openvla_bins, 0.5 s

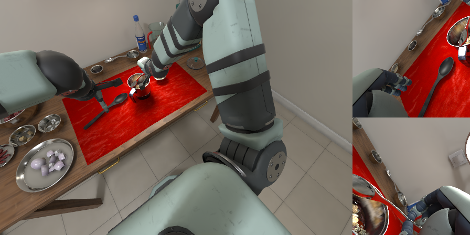R -149 -217 649, -10 15 98, -63 -78 5, 0, tips 15 32 89, 16 44 91, 6 38 53, -9 36 47. L -269 -60 477, 0 51 86, 60 69 -41, 81, tips 13 10 103, 18 -89 104, 3 -89 105, -11 -90 102. Camera 642, 0 -50 -86

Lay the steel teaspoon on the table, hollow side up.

141 191 145 137 88 161 2 128 128 128 128 128 128 128 128 128 128 128 128 128 128 128 128 128 128 255 128 128 128 128 128 128 128 128 128 128 128 128
